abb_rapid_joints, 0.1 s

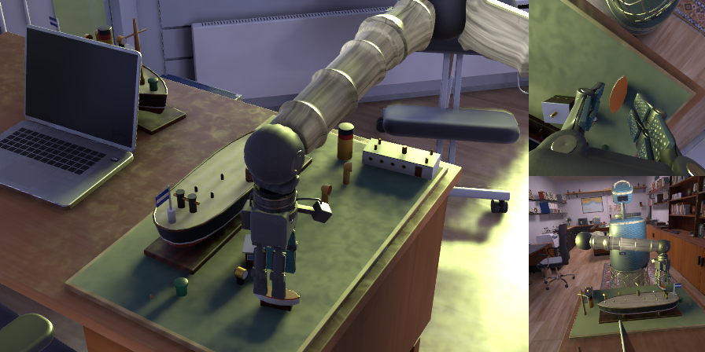R joints 99 -5 84 101 -83 -82 72, 511 325 819, 1 -1 -100, -54 84 -1, 51. Torso joints 493. Camera -207 948 1657, 63 -53 -56, -65 -76 -2
MoveAbsJ [99.5,-4.7,83.6,100.8,-83.2,-82.0,71.6], vmax, fine, tool0;
g_MoveTo 51.0;
Set_torso [492.7];

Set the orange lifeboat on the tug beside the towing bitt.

MoveAbsJ [98.8,-4.8,83.0,101.0,-83.5,-81.4,71.2], vmax, fine, tool0;
